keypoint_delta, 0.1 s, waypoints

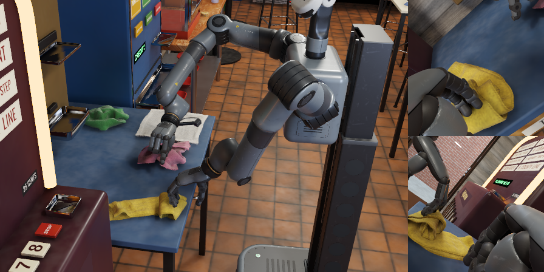R -114 865 1394, -17 84 -51, -26 -54 -80, 0, tips 24 43 81, 23 47 124, 6 44 75, -13 40 67. L -20 898 1225, -7 100 -1, 99 7 -13, 50, tips 17 -13 124, 27 -80 125, 6 -80 125, -16 -80 121. Base. Camera 1705, 2 48 88, 100 -3 0

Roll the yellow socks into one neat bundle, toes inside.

R499501500t500500499i500499500m500499499r500500500 L494502502499501500491497501t500501499i500499500m500499500r500500500 B500500500
